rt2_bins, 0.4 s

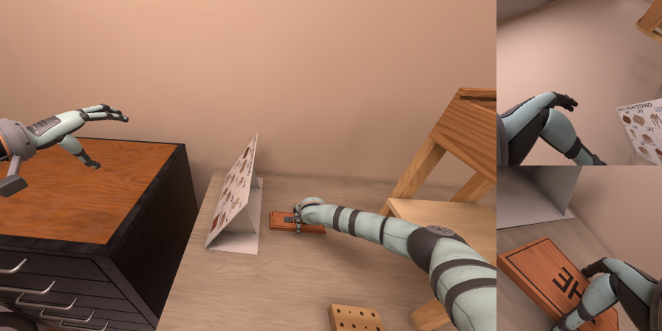R 603 -308 735, 0 0 -100, 97 -26 0, 81, tips 12 -11 103, 17 85 106, 4 86 105. L 540 202 1180, 51 -42 -75, -55 51 -66, 81, tips 13 15 100, 18 -94 101, 3 -94 103. Base. Head -10 30. Camera 147 -15 1388, 79 -15 -60, -17 -99 2

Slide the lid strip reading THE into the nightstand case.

0 128 128 128 128 128 128 0 128 124 127 128 130 127 128 122 128 128 128 128 128 128 128 0 128 128 128 128 128 128 128 128 128 128 128 128 128 128
